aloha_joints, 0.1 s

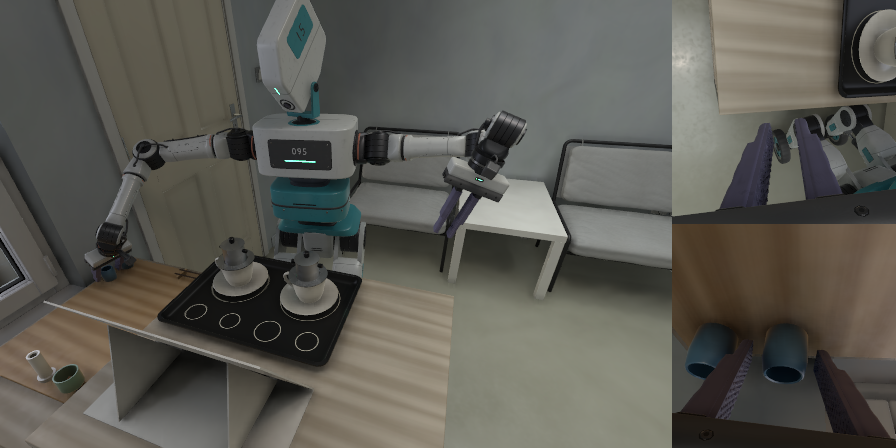R joints 87 76 -123 79 -118 73 127, 333 -699 691, -21 -55 -81, 94 -35 0, 64. L joints 121 77 -98 86 -64 109 17, 401 427 1004, 0 -34 -94, 0 -94 34, 24. Torso joints 262. Base. Camera 1139 301 1438, -85 -16 -50, -17 98 -3
[2.112, 1.349, -1.707, 1.501, -1.117, 1.895, 0.291, 0.19, 1.512, 1.327, -2.140, 1.371, -2.060, 1.276, 2.221, 0.50, 0.262, 0.000, 0.000, 0.000]

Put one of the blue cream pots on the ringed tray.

[2.112, 1.349, -1.707, 1.501, -1.117, 1.895, 0.291, 0.19, 1.513, 1.328, -2.140, 1.372, -2.060, 1.276, 2.221, 0.20, 0.262, 0.000, 0.000, 0.000]
